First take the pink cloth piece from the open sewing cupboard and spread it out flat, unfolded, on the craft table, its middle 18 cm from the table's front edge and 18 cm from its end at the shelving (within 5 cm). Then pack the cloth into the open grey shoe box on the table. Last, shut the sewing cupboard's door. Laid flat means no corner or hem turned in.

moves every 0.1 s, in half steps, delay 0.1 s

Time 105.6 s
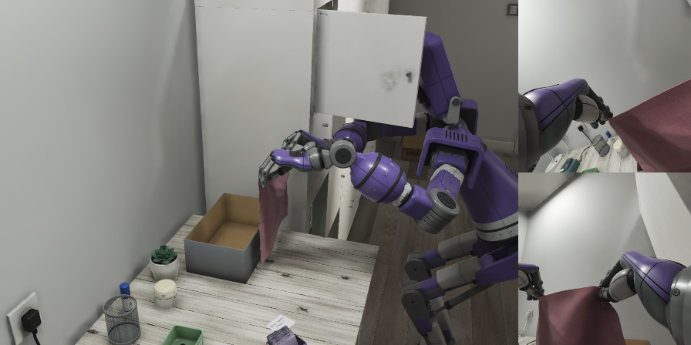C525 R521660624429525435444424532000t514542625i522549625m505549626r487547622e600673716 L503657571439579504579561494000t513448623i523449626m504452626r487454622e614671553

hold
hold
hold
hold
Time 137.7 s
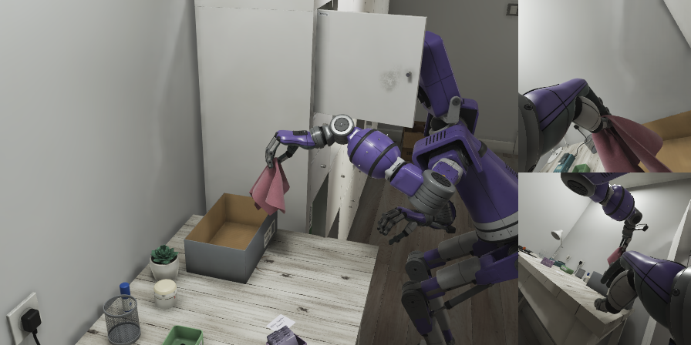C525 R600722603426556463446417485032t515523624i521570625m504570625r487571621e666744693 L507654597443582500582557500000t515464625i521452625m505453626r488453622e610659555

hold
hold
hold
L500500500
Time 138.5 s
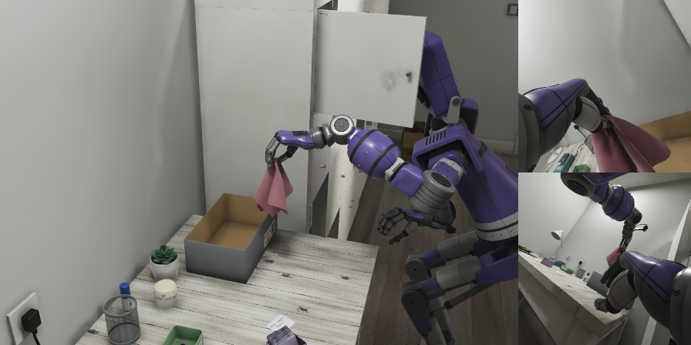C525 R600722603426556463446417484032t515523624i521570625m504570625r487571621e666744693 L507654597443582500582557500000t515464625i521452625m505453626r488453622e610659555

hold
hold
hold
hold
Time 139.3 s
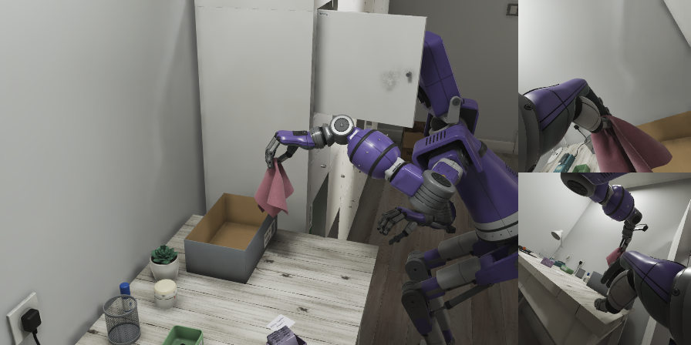C525 R600722603426556463446417484032t515523624i521570625m504570625r487571621e666744693 L507654597443582500582557500000t515464625i521452625m505453626r488453622e610659555

hold
hold
hold
hold
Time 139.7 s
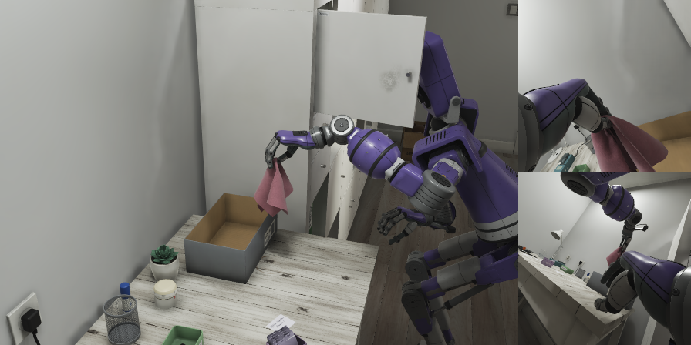C525 R600722603426556463446417484032t515523624i521570625m504570625r487571621e666744693 L507654597443582500582557500000t515464625i521452625m505453626r488453622e610659555

hold
hold
hold
hold
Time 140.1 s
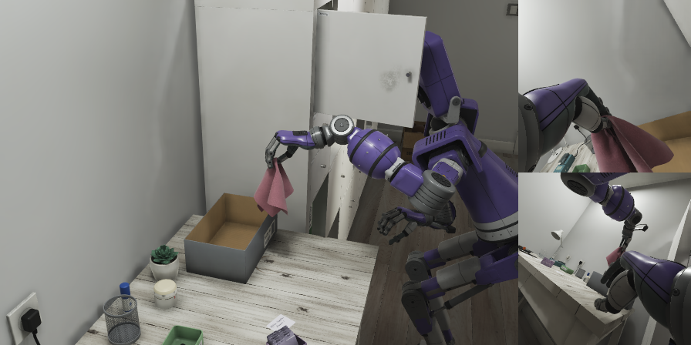C525 R600722603426556463446417484032t515523624i521570625m504570625r487571621e666744693 L507654597443582500582557500000t515464625i521452625m505453626r488453622e610659555

hold
hold
hold
hold
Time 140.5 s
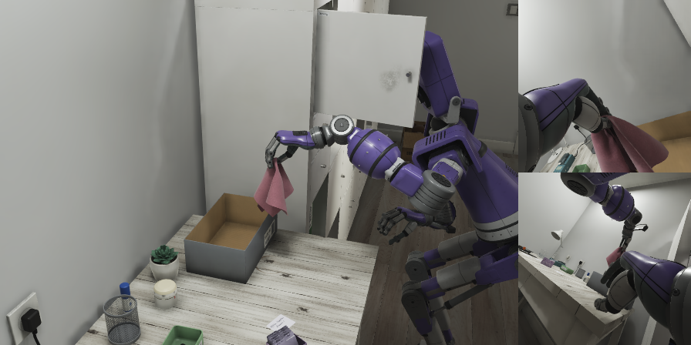C525 R600722603426556463446417484032t515523624i521570625m504570625r487571621e666744693 L507654597443582500582557500000t515464625i521452625m505453626r488453622e610659555

hold
hold
hold
hold
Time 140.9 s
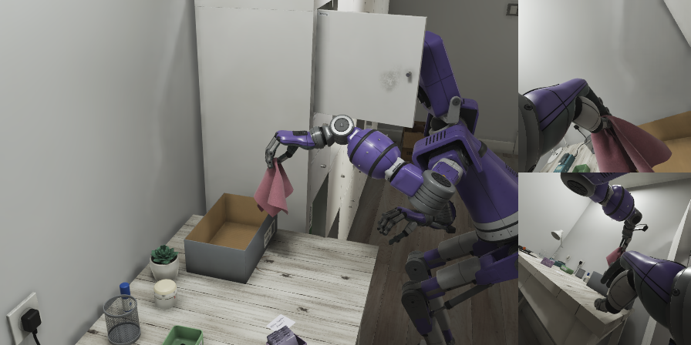C525 R600722603426556463446417484032t515523624i521570625m504570625r487571621e666744693 L507654597443582500582557500000t515464625i521452625m505453626r488453622e610659555

hold
hold
hold
hold
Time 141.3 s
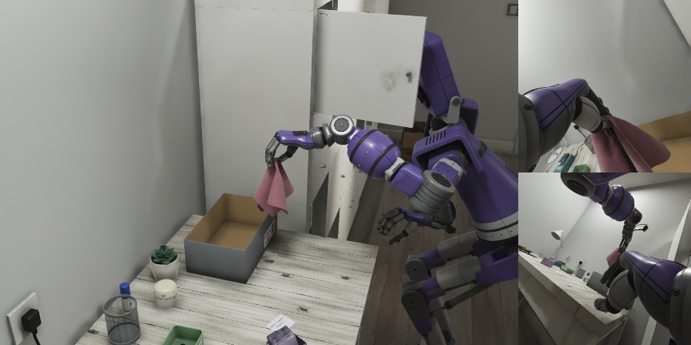C525 R600722603426556463446417484032t515523624i521570625m504570625r487571621e666744693 L507654597443582500582557500000t515464625i521452625m505453626r488453622e610659555

hold
hold
hold
L479500507
L456502514e474474519
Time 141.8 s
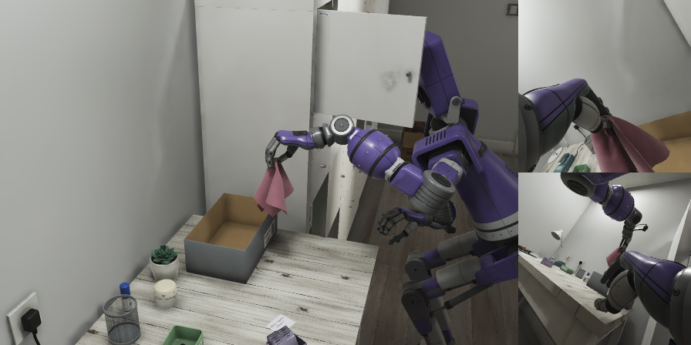C525 R600722603426556463446417484032t515523624i521570625m504570625r487571621e666744693 L507654597443582500582557500000t515464625i521452625m505453626r488453622e610659555

L435502521499500501500e461466529
L427502524500500503500
L421500527
L418504527500500503500
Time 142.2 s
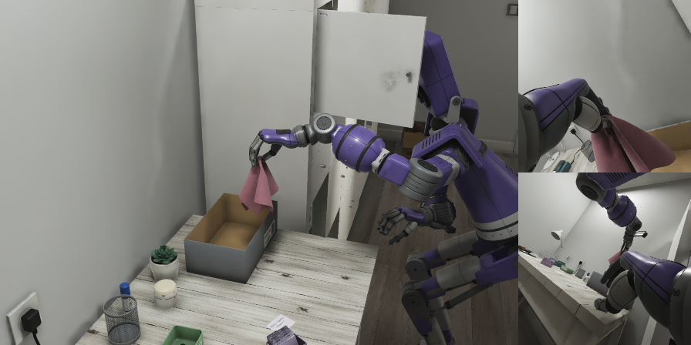C525 R600722603426556463446417485032t515523624i521570625m504570625r487571621e666744693 L494654601442582500582558500000t515464625i521452625m505453626r488453622e603652561

L424508524
L434516523
L461538512500500497500
L483558503501500493500
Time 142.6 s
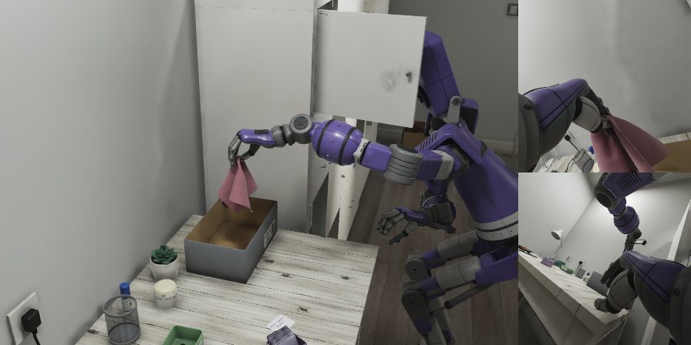C525 R600722603426556463446417485032t515523624i521570625m504570625r487571621e666744693 L479657606442582500582558500000t515464625i521452625m505453626r488453622e594646571

L494572497501500490500
L499576499500500489500
L497576500500500489500
L499576499500500489500
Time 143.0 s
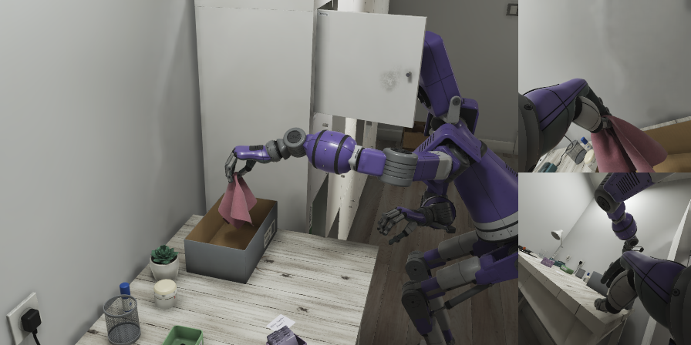C525 R600722603426556463446417485032t515523624i521570625m504570625r487571621e666744693 L478672607449586500586551499000t515464625i521452625m505453626r488453622e591648572

L499576499500500489500
L499576501501500487500
L499572501501500487500e489522506
L499568499500500489500
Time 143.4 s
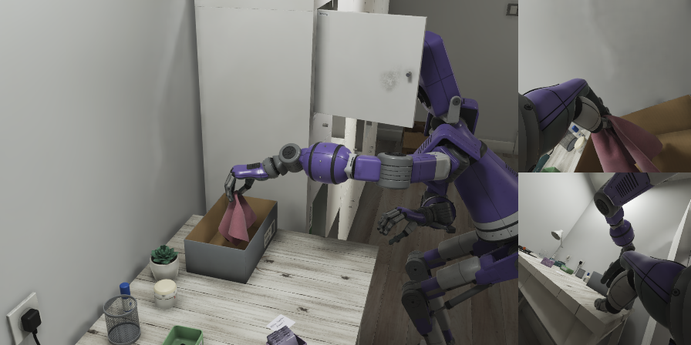C525 R600722603426556463446417484032t515523624i521570625m504570625r487571621e666744693 L478687607456590500590544500000t515464625i521452625m505453626r488453622e589651573

L499568499500500489500
L497566500500500489500
L499566501500500489500
L497566500500500489500
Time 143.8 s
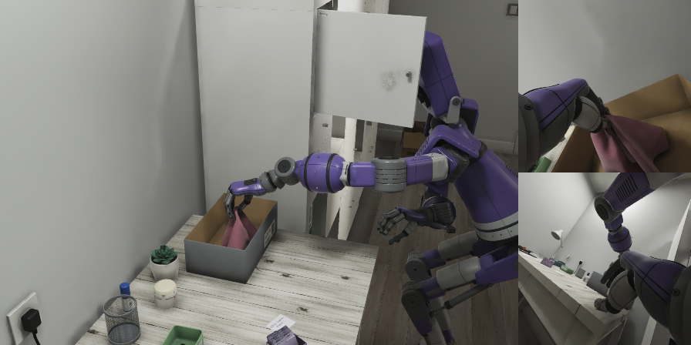C525 R600722603426556463446417484032t515523624i521570625m504570625r487571621e666744693 L478702606464593500593536500000t515464625i521452625m505453626r488453622e587655575

L499564499500500489500
L499562501500500489500
L500554500500500492500
L499544499501500493500
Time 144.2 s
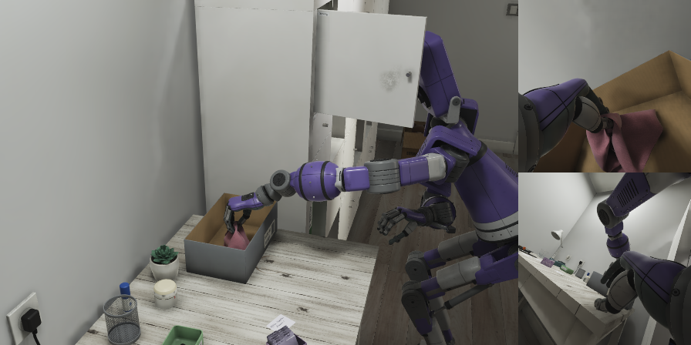C525 R600722603426556463446417484032t515523624i521570625m504570625r487571621e666744693 L478715606471596500596529500000t515464625i521452625m505453626r488453622e583658579

L499526499
L500510500500500497500
hold
L500498500
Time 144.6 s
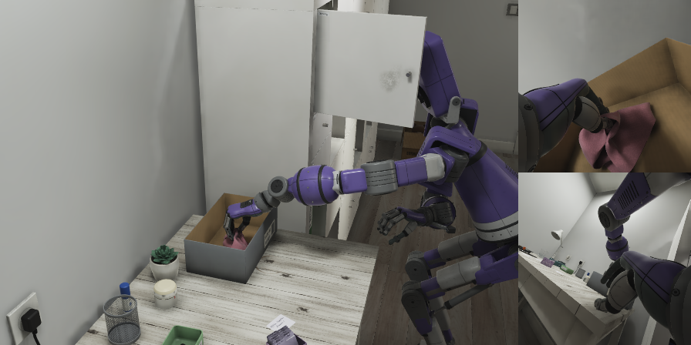C525 R600722603426556463446417485032t515523624i521570625m504570625r487571621e666744693 L478720606474597500597526500000t515464625i521452625m505453626r488453622e582660580

hold
Lt505461480i497521489
Lt503473488i498510495m499502497r499494501
Lt501498497i500491500m499488500r499484501
Lt500517500i500477500m499478501r499476500
Lt500521500i501479500m500475500r500483499
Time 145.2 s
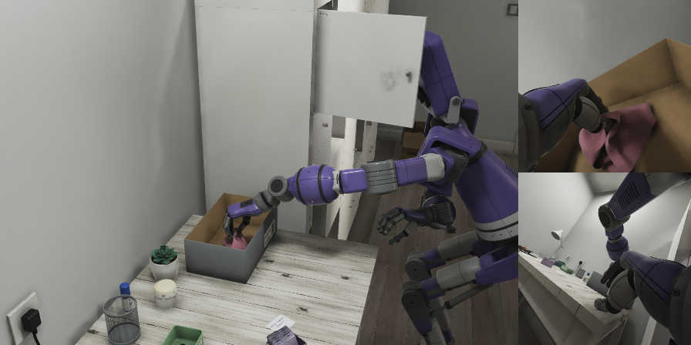C525 R600722603426556463446417484032t515523624i521570625m504570625r487571621e666744693 L478719606474597500597526500000t515461624i520448626m504450625r487446623e582659580

Li500481500m500483500r501492499
Lt500507500i500493500r501494499
hold
hold
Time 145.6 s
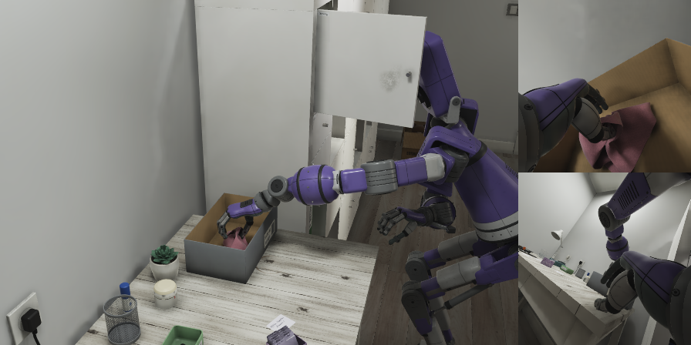C525 R600722603426556463446417484032t515523624i521570625m504570625r487571621e666744693 L478719606474597500597526500041t515481624i521425625m504426625r487429622e582659580

hold
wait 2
L501488501
L503472500
L506448500
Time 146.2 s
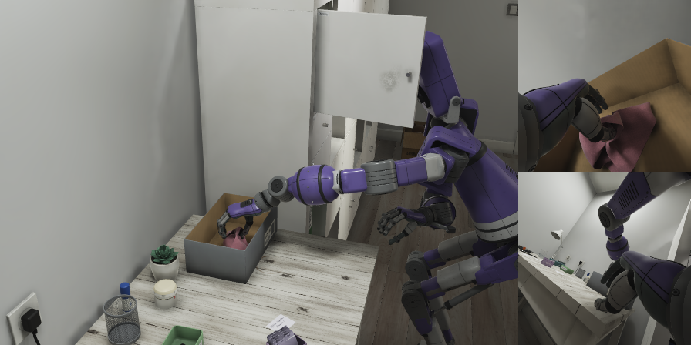C525 R600722603426556463446417484032t515523624i521570625m504570625r487571621e666744693 L478719606474597500597526500041t515481624i521425626m504425625r488425621e582659580

L507430498
L508420497
L511418497
L520420497500502500500
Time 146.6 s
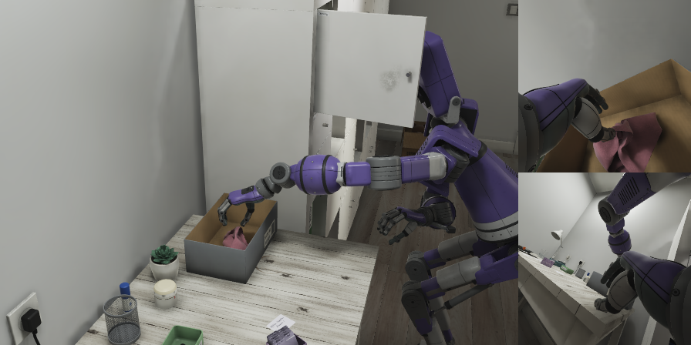C525 R600722603426556463446417485032t515523624i521570625m504570625r487571621e666744693 L479706606474597500597526500041t515481624i521425626m504425625r488425621e585654578

L532426492500506500500
L553432485500512503500
L572440477501516504500e562516432
L584444476501518504500
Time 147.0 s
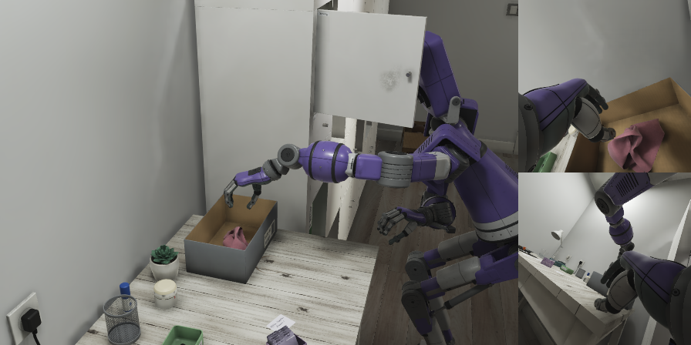C525 R600722603426556463446417484032t515523624i521570625m504570625r487571621e666744693 L486690604473596501596527495041t515481624i521425626m504425625r488425621e591650571

L589444474501520504500
L590444476500520503500
L591444474500520503500
L591442474501522504500
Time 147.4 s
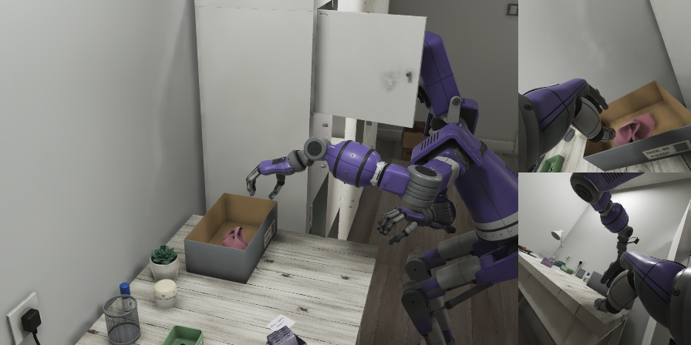C525 R600722603426556463446417484032t515523624i521570625m504570625r487571621e666744693 L503678599469595506594531483041t515481624i521425626m504425625r488425621e605657558

L584448476501520504500
L566458480501516501500
L546470486500510500500
L523486494
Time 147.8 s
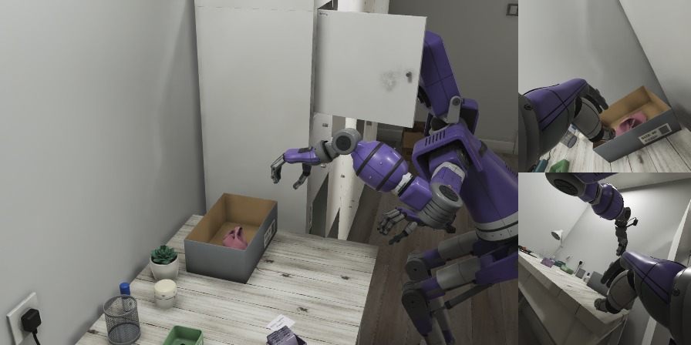C525 R600722603426556463446417484032t515523624i521570625m504570625r487571621e666744693 L520668595467594511589535471041t515481624i521425626m504425625r488425621e615667552

L507496498500502500500
hold
L500500500
hold
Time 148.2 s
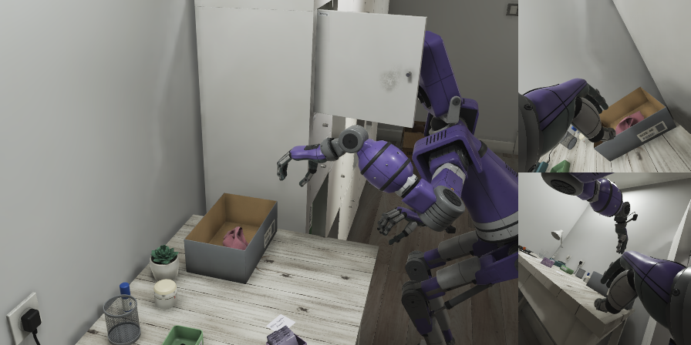C525 R600722603426556463446417484032t515523624i521570625m504570625r487571621e666744693 L523666594467594511588535469041t515481624i521425626m504425625r488425621e617669551

R500494500 L500494500
R500484500e500486500 L500484500e500484500
R500472500e499472501 L501470499e501470499
R500464500e499462501 L501460499e504458499
R500458500e500460500 L500456500e503452500
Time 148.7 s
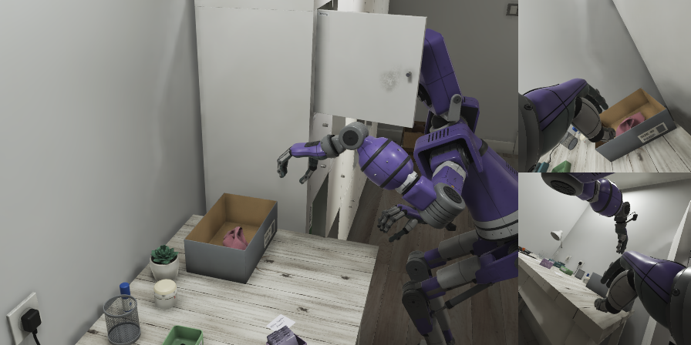C525 R600718603426556463446417485032t515523624i521570625m504570625r487571621e666741693 L524662594467594511588535469041t515481624i521425626m504425625r488425621e617666551

R500446500e500456497 L500446500e500446500
R500446500e499456496 L500446500e501446501
R500454500501500501500e499458499 L501454501e503452500
R500456500e499458501 L500458500e504452499
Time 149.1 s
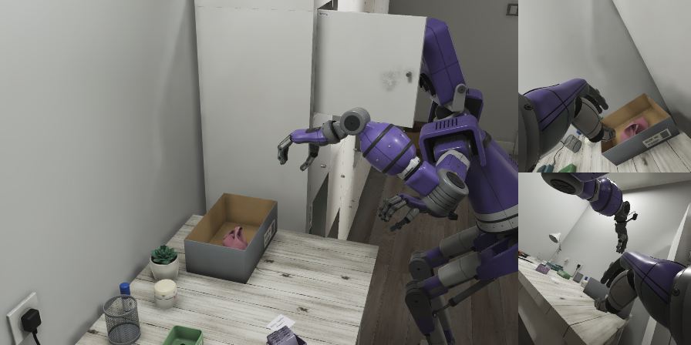C525 R600709603426556463446417484032t515523624i521570625m504570625r487571621e666732693 L524652594467594511588535469041t515481624i521425626m504425625r488425621e617655551

R500456500e499458501 L500456500e504452499
R500456500e499458501 L500456500e503452500
R499454501e497458500 L500452500e504448499
R499456501e499458501 L500454500e504450499
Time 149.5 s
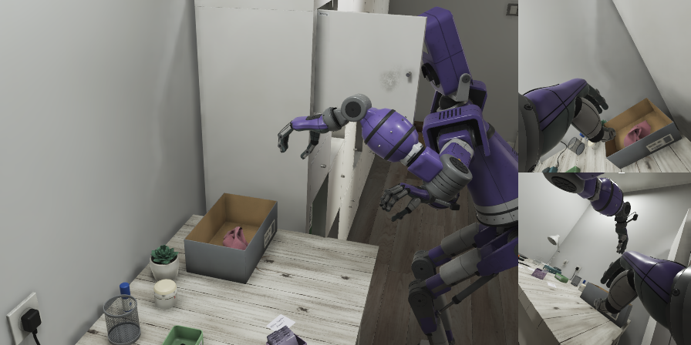C525 R600699603425555463446417484032t515523624i521570625m504570625r487571621e665724692 L524643594467594511589535469041t515481624i521425626m504425625r488425621e617645551

R500460500e499458501 L500456500e507452498
R500458500e499456501 L500460500500500500500e507452498
R500456500e499456501 L500454500e507448498
R500452500e497454500 L500452500e507446498
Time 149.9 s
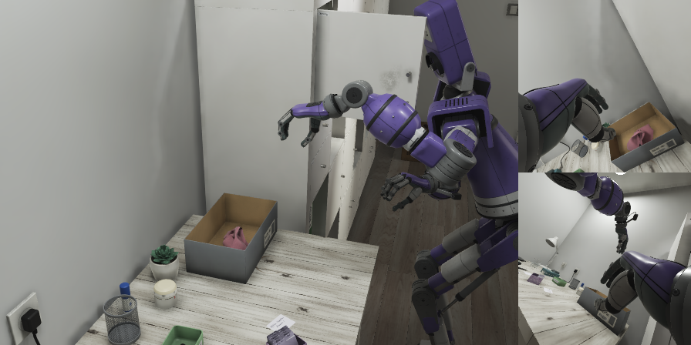C525 R600690603425555463446417484032t515523624i521570625m504570625r487571621e665715693 L524634594467594511588535469041t515481624i521425626m504425625r488425621e618634551

R500454500e497454500 L500454500e507446498
R500456500e497454503 L500456500e507446498
R500454500e497452503 L500454500e510442498
R500458500e499452504 L500456500e510442498
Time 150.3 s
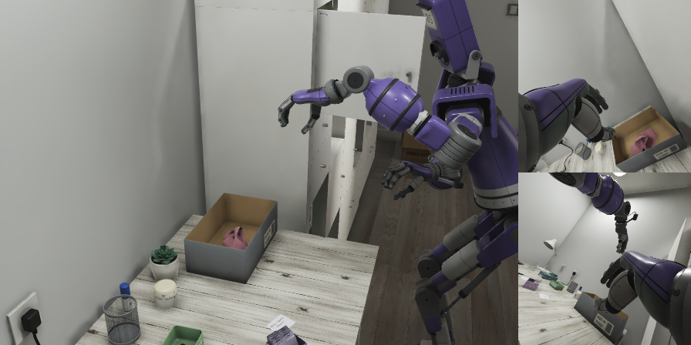C525 R600681603425555463446417484032t515523624i521570625m504570625r487571621e664705693 L524624594467594511588535469041t515481624i521425626m504425625r488425621e620623551

R500456500e499450504 L500454500501500501500e513438498
R500456500e499448504 L500458500e514434497
R500458500e500448506 L500460500500500500500e516432498
R500468500e502450507 L500470500e513434498
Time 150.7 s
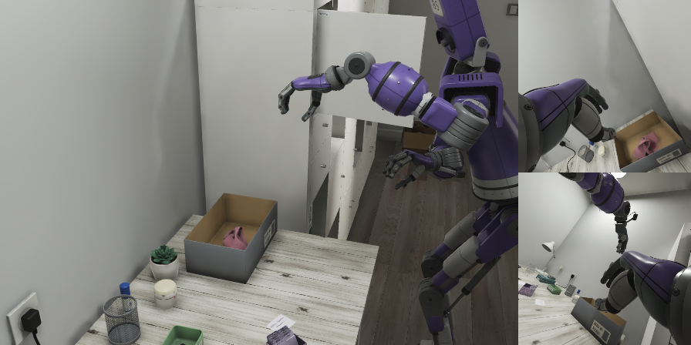C525 R600671603425555463446417484032t515523624i521570625m504570625r487571621e664695693 L524614594466593512588536469041t515481624i521425626m504425625r488425621e622610551

R500478500e502456507 L499480501e513442498
R501490499499500499500e503474506 L497494500499500499500e507464501
R501500499 L497504500e501486501
hold
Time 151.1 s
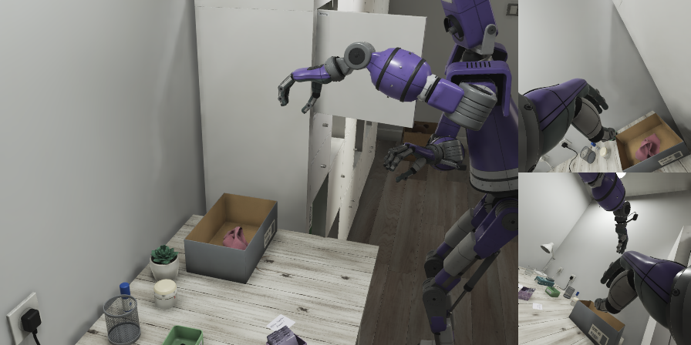C525 R600667603426556463446417484032t515523624i521570625m504570625r487571621e664686695 L524610594467594511589535469041t515481624i521425626m504425625r488425621e624598551

R500498500
hold
hold
L510494507501506501500t500494500i500506500m500506500r500505500
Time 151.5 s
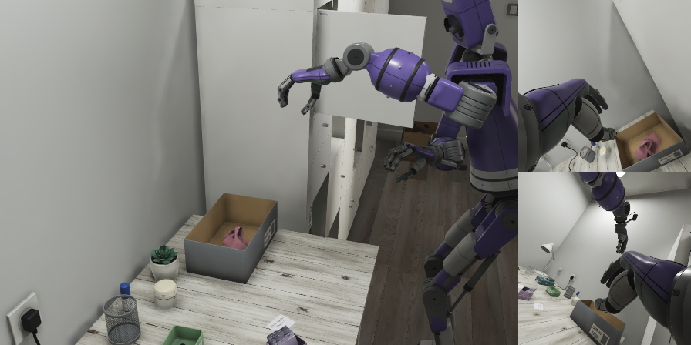C525 R600667603426556463446417485032t515523624i521570625m504570625r487571621e665687695 L523611594467594511589534469041t515481624i521425626m504425625r488425621e624598551

L522490515506514503500t500488500i500512500m500512500r500511500
L537484528509526505500t500488500i500513500m500512500r500512500
L552482536510538507500t500494500i500503500m500505500r500507500
L559478543511544508500t501491498i500506499m500503499r500505500
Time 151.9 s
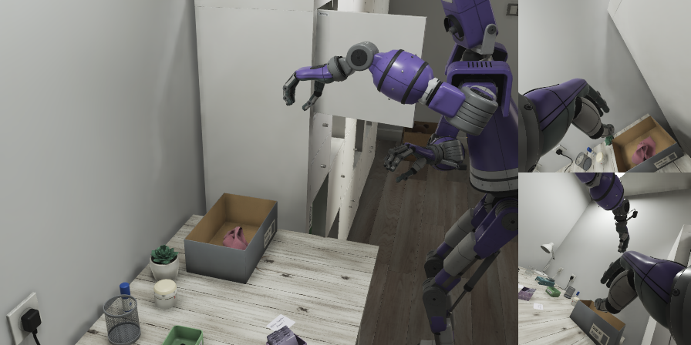C525 R600667603426556463446417485032t515523624i521570625m504570625r487571621e665687695 L527609597467593517585537462021t515471624i521436626m504435626r488435621e625603550

L560478544511544508500t499500500i500503500m500503500r500502500
L563478547511544508500t500498500i500504500m500504500r500503500
L563478547514546508500t501491498i500505498m500503499r500501500
L562476545514546508500t500500501i500501500m500501500r500501500
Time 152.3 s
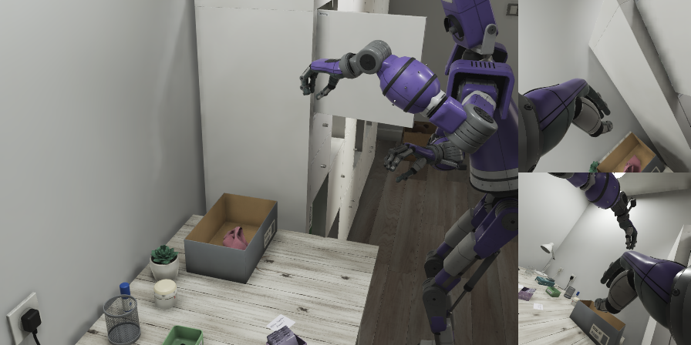C525 R600667603426556463446417485032t515523624i521570625m504570625r487571621e665687695 L540605607469589534567546442013t515467624i521440626m504439625r488439621e626613548

L557478544513544507500t500495498i500504499m500502499
L560478547511546508500t501488495i499508497m501505498
L562478548513546507500t500502500i500498500m500500501
L560478547514546508500t499506502m500498501
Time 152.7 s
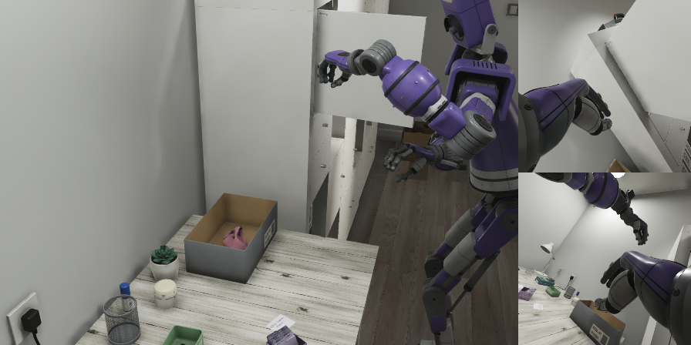C525 R600667603426556463446417485032t515523624i521570625m504570625r487571621e665687695 L552600617477584550543555428001t516460622i521446624m504443624r488440621e626616548

L558478547513544507500t499508503
L558478547511544508500i500498501
L553478543511542508500
L543484533511534505500
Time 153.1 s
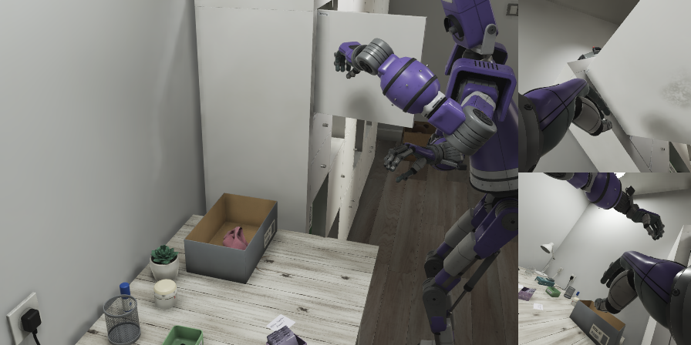C525 R600667603426556463446417485032t515523624i521570625m504570625r487571621e665687695 L565595627490578562516563424010t515465624i521441625m504441625r488440621e626612548

L527490524509522503500
L514496511
hold
hold
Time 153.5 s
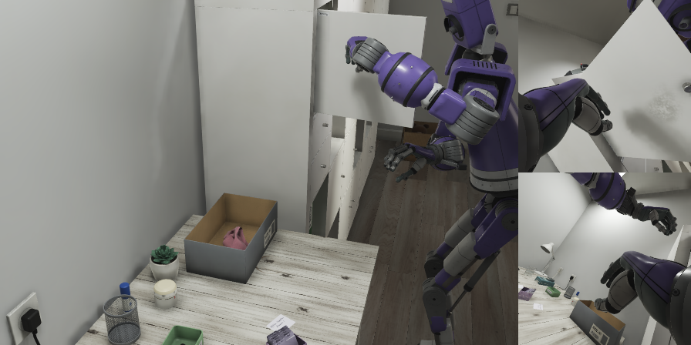C525 R600667603426556463446417485032t515523624i521570625m504570625r487571621e665687695 L572593632499574567501567426010t515466624i521440625m504441625r488440621e626607549

hold
hold
Le494502500
hold
hold
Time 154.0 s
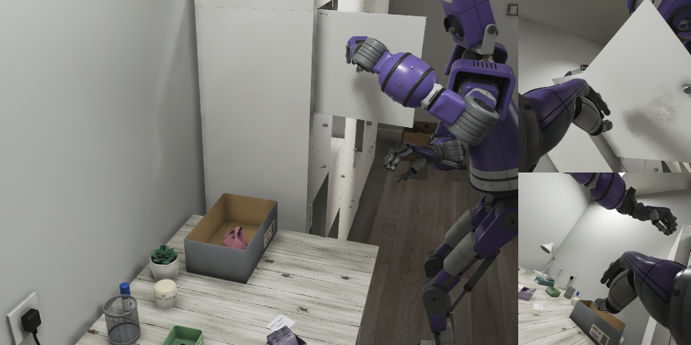C525 R600667603426556463446417485032t515523624i521570625m504570625r487571621e665687695 L572593632499574567501568426010t515466624i521440625m504441625r488440621e626607549

Le496502501
Le496502501
Le496502501
Le496502501
Le496502501
L501500504e497502500
L510502518499502501500e494502500
L521504536e494502500
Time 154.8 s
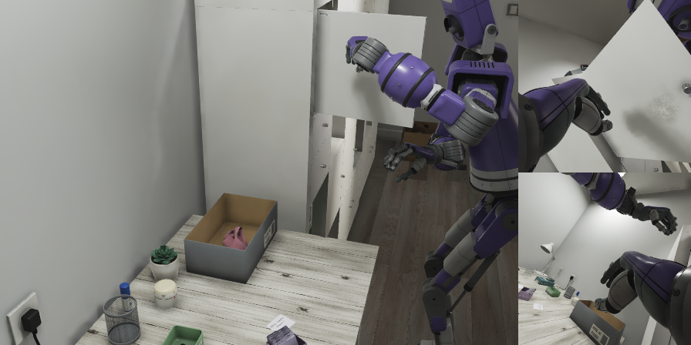C525 R600667603426556463446417485032t515523624i521570625m504570625r487571621e665687695 L572593632499574567501567426010t515466624i521440625m504441625r488440621e626607549

L529502550e497500500
L535500559499496499500e497498500
L539500566499490499500e499502499
L545500574500482500500e500502497
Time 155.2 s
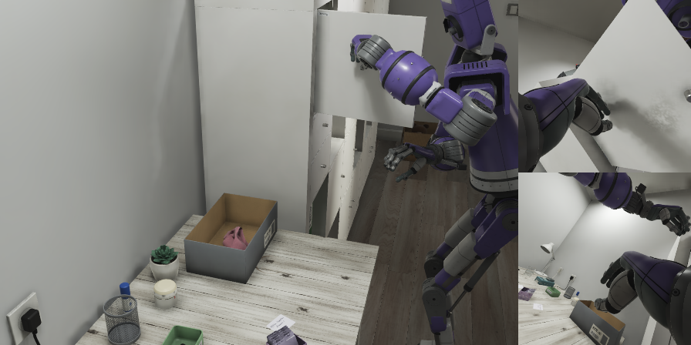C525 R600667603426556463446417485032t515523624i521570625m504570625r487571621e664687694 L577593641499575566501566425010t515466624i521440625m504441625r488440621e625607549

L544500581501478501500e497494500
L539500587501476501500e489478506
L527502590501474499500e479458516
L517500589501474499500e474438525
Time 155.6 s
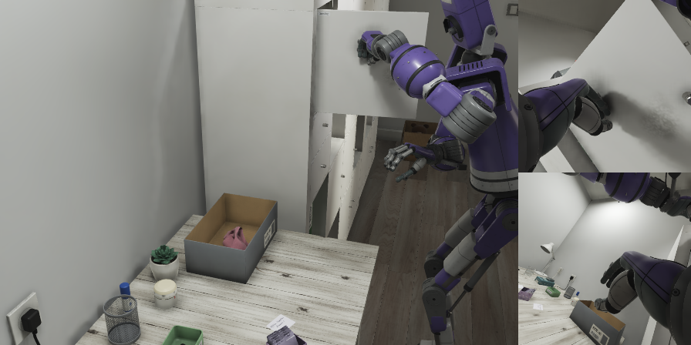C525 R600667603426556463446417485032t515523624i521570625m504570625r487571621e664687694 L585594657489575565512566426010t515466624i521441625m504441625r488440621e624605550

L507500588501476501500e470424535
L500500583501478501500e474412542
L493500579501478501500e474410550
L486498578501478501500e464418563
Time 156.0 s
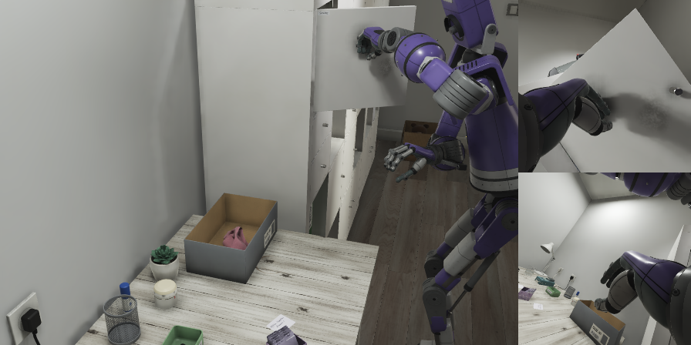C525 R600667603426556463446417485032t515523624i521570625m504570625r487571621e665687695 L587594675479575562524566429010t515466624i521441625m504441625r488440621e618590556

L475500578501478501500e451438575
L465498580501476501500
L460498573503478500500
L462496560503480500500
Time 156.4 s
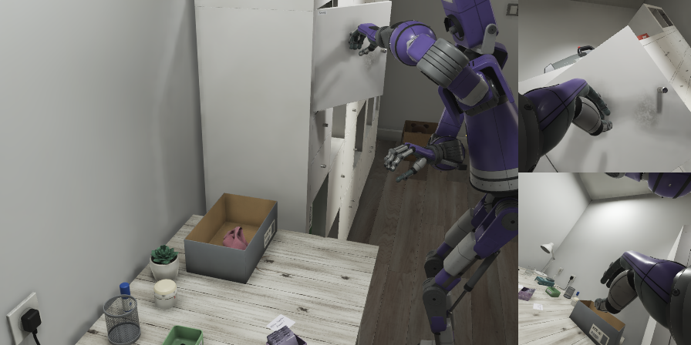C525 R600667603426556463446417485032t515523624i521570625m504570625r487571621e665686695 L583594691469575558534566433010t515466624i521441625m504441625r488440621e609576571

L463498545501482501500e463490559
L463500539501484501500
L463502536500486500500
L464498532500486500500
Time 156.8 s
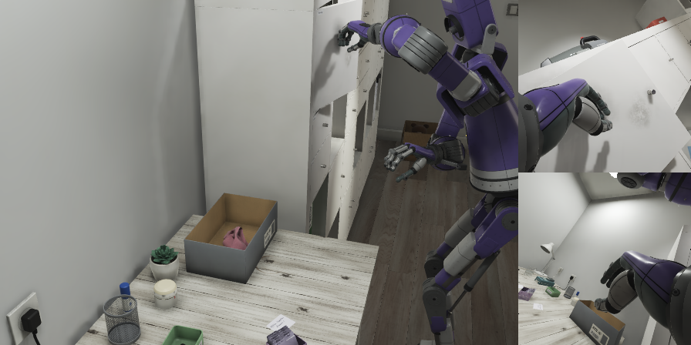C525 R600667603426556463446417485032t515523624i521570625m504570625r487571621e665687695 L575594702462575555543567439010t515466624i521441625m504441625r488440621e601572585

L472500523501490501500
L486500512
L496500501
hold
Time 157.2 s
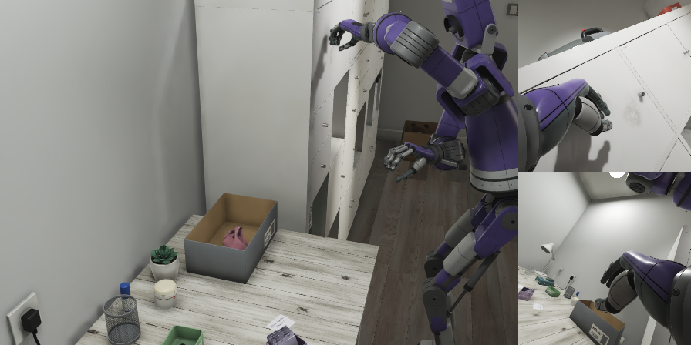C525 R600667603426556463446417485032t515523624i521570625m504570625r487571621e665687695 L569594707458574552546567442010t515466624i521441625m504441625r488440621e599571591

hold
L499500501499498499500
L496500501499494499500
L494500503500492500500
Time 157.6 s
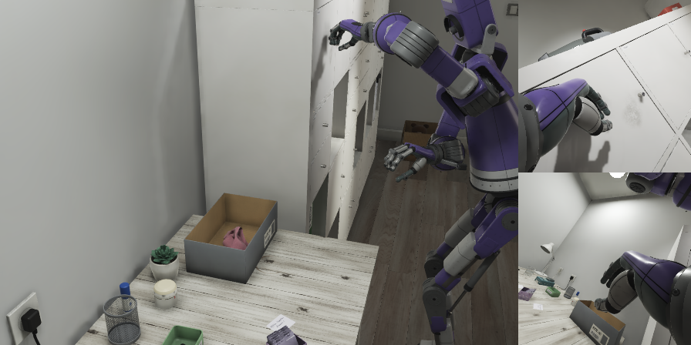C525 R600667603426556463446417485032t515523624i521570625m504570625r487571621e665687695 L569594707458575552547567442010t515466624i521441625m504441625r488440621e599570592

L492500503
L492500503
L492500503
L492498503
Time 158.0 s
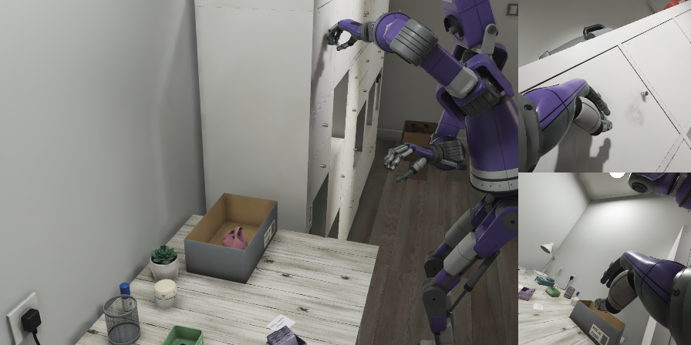C525 R600667603426556463446417485032t515523624i521570625m504570625r487571621e665687695 L567594707456574550549567444010t515466624i521441625m504441625r488440621e599570593

L492498503
L492500503
L490502504
L487502504r499497501
